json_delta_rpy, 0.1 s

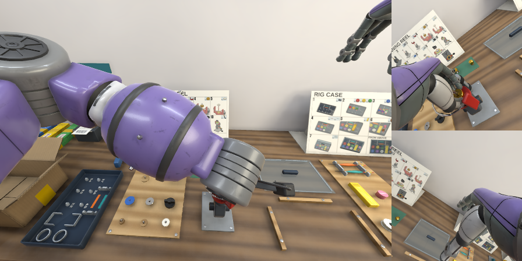R 530 -325 458, 0 0 -100, 100 0 0, 96, tips 15 -12 123, 21 106 124, 4 106 125, -13 107 122. L 423 -53 161, 0 0 -100, -100 1 0, 18, tips 17 -30 124, 23 -63 125, 6 -63 124, -10 -41 58. Base. Head 3 34. Camera 180 4 515, 82 4 -56, 5 -100 0

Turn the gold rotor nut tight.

{"left": {"position": {"x": 0.1, "y": 0.2, "z": -0.4}, "rotation": {"roll": 0.1, "pitch": 0.0, "yaw": -10.9}, "grip": 0.03, "thumb": {"thumb_x": -1.0, "thumb_y": 0.2, "thumb_z": 0.0}, "middle": {"middle_x": 0.0, "middle_y": -1.3, "middle_z": 0.2}}}
